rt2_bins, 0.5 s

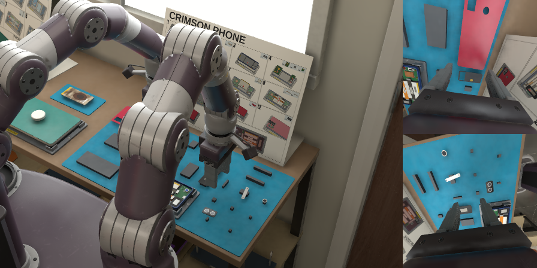R 441 -127 67, 0 1 -100, -100 1 0, 47. L 545 105 58, 0 0 -100, 100 -1 0, 78. Base. Camera -397 -586 1066, 63 38 -67, 52 -85 1

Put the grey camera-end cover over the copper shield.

0 149 87 128 128 128 128 128 134 97 119 129 129 128 43 128 128 128
